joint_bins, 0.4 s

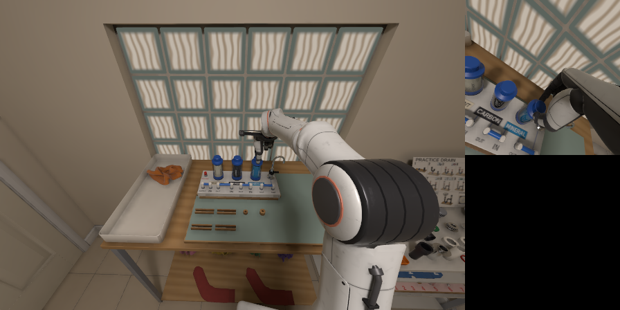R joints -14 17 89 -16 43 -4, 721 176 196, 1 0 -100, 99 16 1, 16, tips 22 39 176, 23 91 178, 9 62 96, -14 57 85, -30 58 77. Torso joints 494. Base. Camera 28 174 697, 80 16 -58, 19 -98 0

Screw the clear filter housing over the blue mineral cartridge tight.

123 128 128 100 133 170 2 128 128 128 128 128 128 128 128 125 128 128 125 128 129 127 128 128 128 128
